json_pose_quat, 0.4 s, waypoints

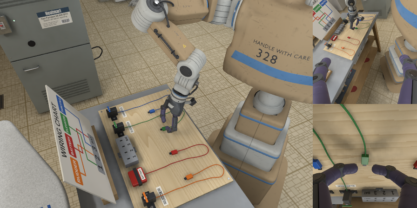R 358 -314 21, 25 -21 -95, 65 76 0, 23, tips 0 -20 130, 0 19 131. L 273 170 291, 3 -81 -58, -95 15 -26, 126, tips 0 75 146, 0 -74 147. Base. Camera 885 -14 779, -58 -37 -72, -52 86 -2
{"right": {"position": [0.358, -0.314, 0.021], "rotation": [0.155, 0.341, 0.925, -0.057], "gripper": 0.023, "thumb": [0.000, -0.020, 0.130], "index": [0.000, 0.019, 0.131]}, "left": {"position": [0.273, 0.170, 0.291], "rotation": [0.260, 0.533, -0.711, 0.377], "gripper": 0.126, "thumb": [0.000, 0.075, 0.146], "index": [0.000, -0.074, 0.147]}, "base": [0.000, 0.000, 0.000]}

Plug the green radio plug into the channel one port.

{"right": {"position": [0.358, -0.314, -0.001], "rotation": [0.155, 0.341, 0.925, -0.056], "thumb": [0.000, -0.021, 0.130], "index": [0.000, 0.020, 0.131]}, "left": {"position": [0.273, 0.169, 0.291]}, "base": [0.000, 0.000, 0.001]}
